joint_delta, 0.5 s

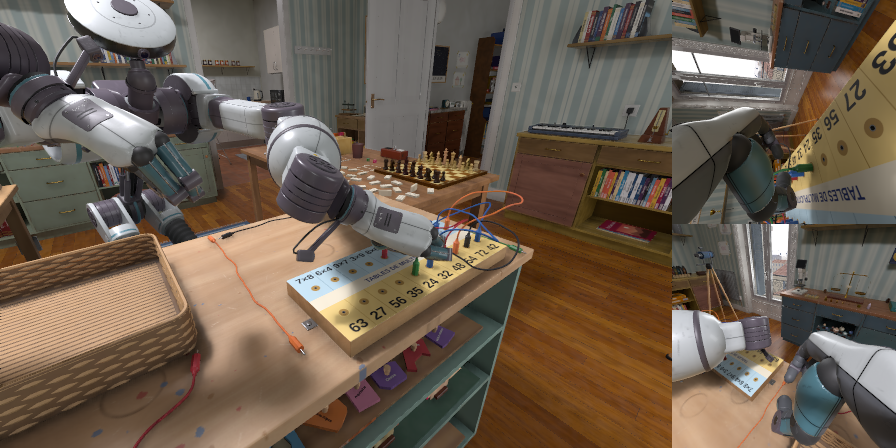R joints 138 69 -91 111 89 -53 55, 765 -252 228, 0 48 -88, 100 0 0, 11, tips 24 36 133, 26 81 135, 9 54 93. L joints 123 -2 -95 44 29 -89 37, 1028 30 85, 3 77 -64, -100 -3 -8, 12, tips 24 -35 134, 26 -81 135, 9 -54 93. Torso joints 281. Camera 1193 -467 372, -53 74 -41, 82 58 -2

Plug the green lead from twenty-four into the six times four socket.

R479460512489522515467501t500500500i500500500m500500500 L532643628721554438512499t500500500i500501500m500500500
